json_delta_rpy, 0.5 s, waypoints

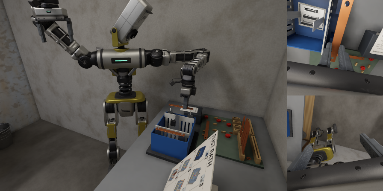R 313 -255 564, 0 0 -100, 0 -100 0, 110. L 299 359 195, 0 0 -100, -88 48 0, 17. Base. Camera 1070 90 601, -92 4 -39, 5 100 -2

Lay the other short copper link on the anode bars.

{"left": {"position": {"x": 0.7, "y": 1.2, "z": -14.3}, "rotation": {"roll": -0.2, "pitch": -0.4, "yaw": 0.0}, "grip": 0.00}}
